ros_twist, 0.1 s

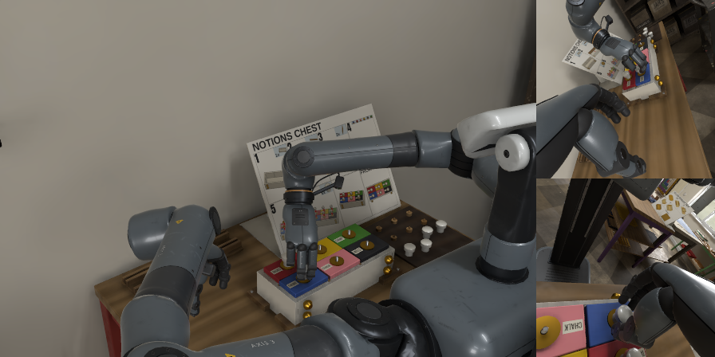R 495 -3 120, 0 1 -100, -83 55 0, 29, tips 17 24 124, 26 69 125, 6 69 125, -13 40 66. L 438 259 210, 1 0 -100, -52 85 0, 66, tips 17 -6 124, 27 -88 125, 6 -88 125, -13 -40 67. Base. Camera -333 623 936, 73 -47 -50, -54 -84 0

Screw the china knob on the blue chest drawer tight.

right_twist: {linear: {x: 0.000, y: 0.000, z: 0.000}, angular: {x: 0.00, y: 0.00, z: 0.00}}
right_gripper: {position: 0.027}
right_thumb: {thumb_x: 0.000, thumb_y: 0.026, thumb_z: 0.000}
right_index: {index_x: 0.001, index_y: -0.020, index_z: 0.000}
right_middle: {middle_x: 0.000, middle_y: -0.018, middle_z: 0.000}
right_ring: {ring_x: 0.000, ring_y: 0.000, ring_z: 0.000}
left_twist: {linear: {x: 0.000, y: 0.000, z: 0.000}, angular: {x: 0.00, y: 0.00, z: 0.00}}
left_gripper: {position: 0.066}
left_thumb: {thumb_x: 0.000, thumb_y: 0.000, thumb_z: 0.000}
left_index: {index_x: 0.000, index_y: 0.000, index_z: 0.000}
left_middle: {middle_x: 0.000, middle_y: 0.000, middle_z: 0.000}
left_ring: {ring_x: 0.000, ring_y: 0.000, ring_z: 0.000}
cmd_vel: {linear: {x: 0.000, y: 0.000}, angular: {z: 0.00}}
